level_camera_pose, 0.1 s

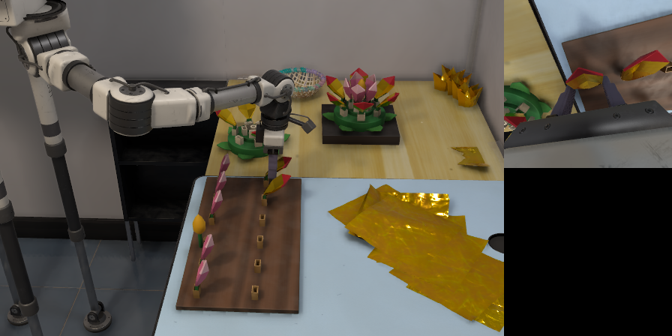R 28 876 1381, -5 100 0, -7 0 -100, 50. Base. Camera 942, -1 54 84, 100 3 0
R507719595495600500493500400050 B500500500

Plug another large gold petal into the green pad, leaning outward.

R507718595495600500493500400049
